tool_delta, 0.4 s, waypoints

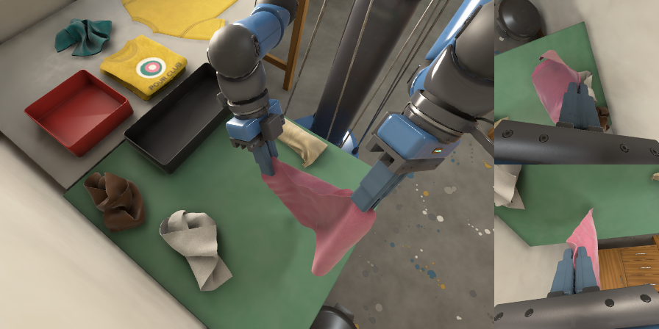R 49 489 255, 30 86 -42, 66 14 74, 6. L 168 369 143, -34 86 -39, -84 -46 -29, 3. Base. Camera 1503, 1 88 47, 100 -1 0

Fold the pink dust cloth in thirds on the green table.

R488476479515526494499 L520488525507500471501 B500500500
